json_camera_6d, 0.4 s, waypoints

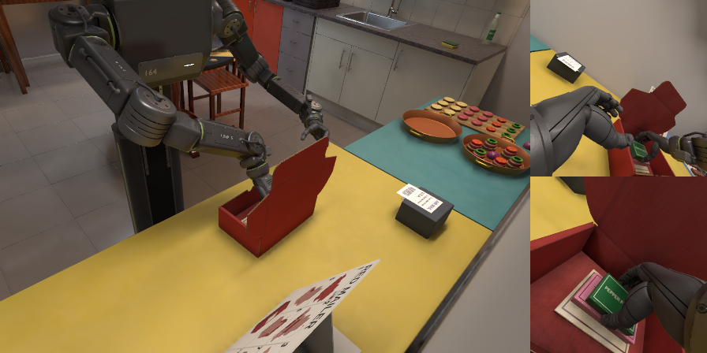R 19 96 985, -8 79 61, 74 46 -50, 51, tips 14 7 105, 18 70 105, 3 70 105, -11 69 102, -23 68 92. L 145 -113 1088, -57 52 -63, -82 -41 41, 39, tips 12 -13 105, 18 -65 105, 4 -66 106, -10 -66 102, -23 -68 92. Base. Camera 718, 8 -79 -61
{"right": {"position": [0.019, 0.096, 0.985], "rotation": [0.673, -0.407, 0.618, 0.735, 0.461, -0.497], "gripper": 0.051, "thumb": [0.014, 0.007, 0.105], "index": [0.018, 0.070, 0.105], "middle": [0.003, 0.070, 0.105], "ring": [-0.011, 0.069, 0.102], "little": [-0.023, 0.068, 0.092]}, "left": {"position": [0.145, -0.113, 1.088], "rotation": [0.047, -0.752, -0.657, -0.818, -0.406, 0.406], "gripper": 0.039, "thumb": [0.012, -0.013, 0.105], "index": [0.018, -0.065, 0.105], "middle": [0.004, -0.066, 0.106], "ring": [-0.010, -0.066, 0.102], "little": [-0.023, -0.068, 0.092]}, "base": [0.000, 0.000, 0.000]}

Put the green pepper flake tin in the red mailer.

{"right": {"position": [0.019, 0.096, 0.985], "rotation": [0.673, -0.406, 0.618, 0.735, 0.461, -0.497], "gripper": 0.056, "thumb": [0.014, 0.003, 0.105], "index": [0.018, 0.074, 0.105], "middle": [0.003, 0.073, 0.105], "ring": [-0.011, 0.073, 0.102], "little": [-0.023, 0.071, 0.092]}, "left": {"position": [0.145, -0.113, 1.088], "rotation": [0.045, -0.753, -0.657, -0.819, -0.405, 0.407], "gripper": 0.040, "thumb": [0.012, -0.013, 0.105], "index": [0.018, -0.065, 0.105], "middle": [0.004, -0.065, 0.106], "ring": [-0.010, -0.066, 0.102], "little": [-0.023, -0.068, 0.091]}, "base": [0.000, 0.000, 0.000]}
